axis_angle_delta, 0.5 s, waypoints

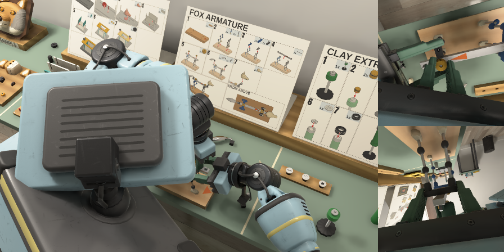R 413 115 118, -37 83 -41, -91 -41 0, 53. L 413 117 146, 0 -1 -100, 4 100 -1, 19. Base. Camera 60 -355 991, 37 53 -76, 80 -60 -3

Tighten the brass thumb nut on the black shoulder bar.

right position: -0.1 0.0 0.0; rotation: 0.13 -0.09 0.99 0.2; gripper: 4.3
left position: 0.1 0.0 0.0; rotation: 0.01 -0.01 -1.00 60.1; gripper: 1.3
base: 0.0 0.0 0.0
